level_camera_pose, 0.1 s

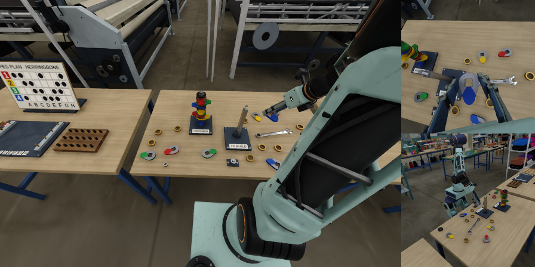R 332 423 471, -17 87 46, 93 -1 36, 55. Base. Camera 1488, 0 78 62, 100 0 0
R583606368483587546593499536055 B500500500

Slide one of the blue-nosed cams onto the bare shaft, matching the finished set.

R573598370487587548596500526051
